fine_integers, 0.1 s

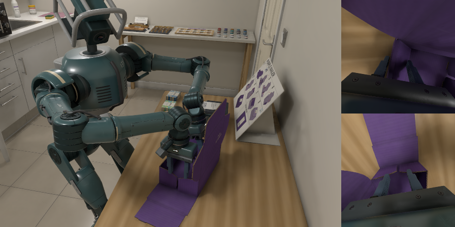R 498 -127 86, 2 1 -100, -100 -10 -2, 46. L 508 79 50, 36 -5 -93, 5 -100 7, 47. Base. Camera 822 -729 706, -44 74 -50, 85 52 1
49785,-12654,8619,-23142,20980,-103,4639,50771,7903,5029,30292,925,5569,4725,0,0,0

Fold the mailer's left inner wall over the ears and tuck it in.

49735,-12770,7071,-23218,21064,41,4855,50902,8217,3273,30728,844,5488,4127,4,2,-3
